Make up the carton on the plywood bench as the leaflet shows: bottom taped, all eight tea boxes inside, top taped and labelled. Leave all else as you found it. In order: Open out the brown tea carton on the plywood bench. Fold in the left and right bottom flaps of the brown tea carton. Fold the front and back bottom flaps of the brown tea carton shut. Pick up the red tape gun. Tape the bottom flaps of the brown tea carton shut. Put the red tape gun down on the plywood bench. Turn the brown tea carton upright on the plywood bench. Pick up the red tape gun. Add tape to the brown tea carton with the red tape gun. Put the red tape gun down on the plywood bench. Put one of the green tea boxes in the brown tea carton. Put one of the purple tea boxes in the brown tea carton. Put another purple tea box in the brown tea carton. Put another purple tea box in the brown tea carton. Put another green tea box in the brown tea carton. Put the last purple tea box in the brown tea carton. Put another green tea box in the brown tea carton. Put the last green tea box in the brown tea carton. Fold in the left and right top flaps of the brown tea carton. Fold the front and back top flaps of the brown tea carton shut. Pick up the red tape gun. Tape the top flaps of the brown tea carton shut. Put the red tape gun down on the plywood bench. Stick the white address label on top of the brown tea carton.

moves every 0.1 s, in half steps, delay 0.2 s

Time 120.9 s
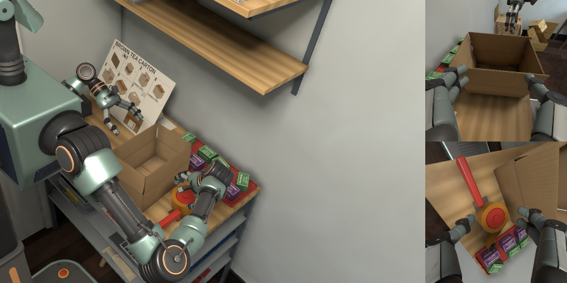C542 R520756463465585538460449576074t500454646i512545646m488545647e507708368 L461740524572550452445500417099t500559646i512442647m488442647e374744495

R517472517495552522500
R517472517495552522500
R517472517493552523500
R515472519493554523500
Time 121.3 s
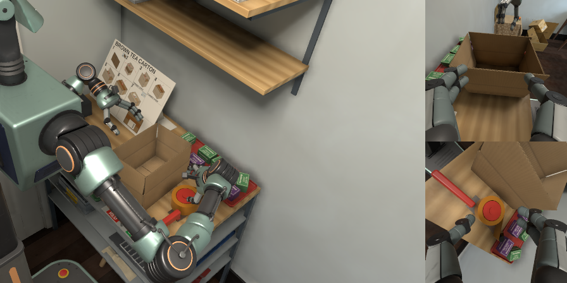C542 R524750468467582548502450587074t500454646i512545646m488545647e510703367 L461740524572550452445500417099t500559646i512442647m488442647e374744495

R515474519493554521500
R515474519493552521500t500498500i500502500m500502500
R515474519496554521500t500493500i500507500m500507500
R515478522498554520500
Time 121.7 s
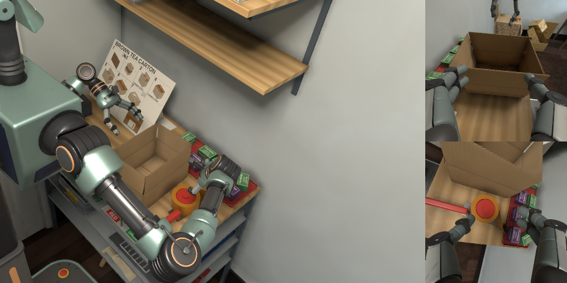C542 R528745472475580555543459580074t500454646i512545646m488545647e513698366 L461740524572550452445500417099t500559646i512442647m488442647e374744495

R515482522498554517500
R514484524501556514500
R514486524501556514500
R512488524501556514500
